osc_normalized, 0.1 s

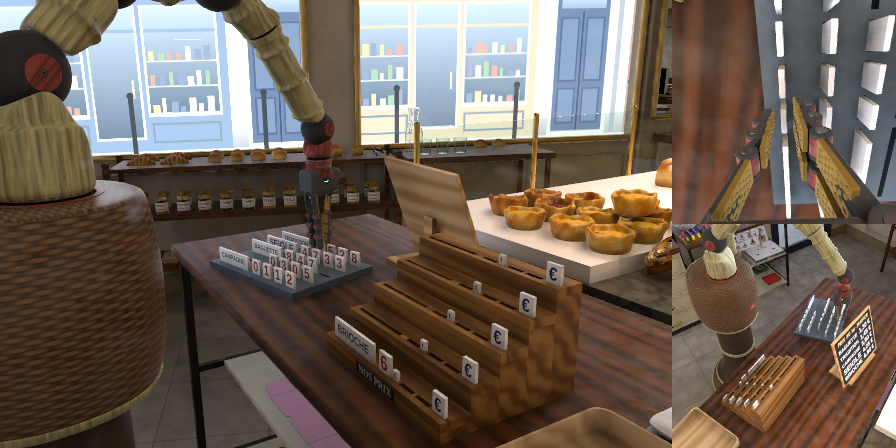R 682 167 64, 0 0 -100, -99 -13 0, 21. Base. Camera -116 -1021 473, 56 79 -25, 81 -58 -2

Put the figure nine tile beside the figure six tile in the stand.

[0.003, -0.001, -0.012, 0.000, 0.000, 0.000, 0.68, 0.000, 0.000, 0.000]
